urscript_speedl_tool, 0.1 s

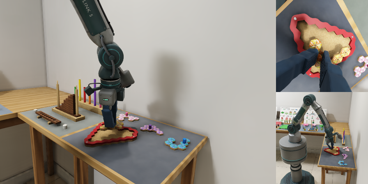R -85 248 601, 0 97 22, 10 -22 97, 11. Camera 307, 1 21 98, 100 -5 0

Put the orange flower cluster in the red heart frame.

speedl(in_tool([-0.001, -0.008, 0.057, 0.00, 0.00, 0.00]), a=5)
rq_move(255)
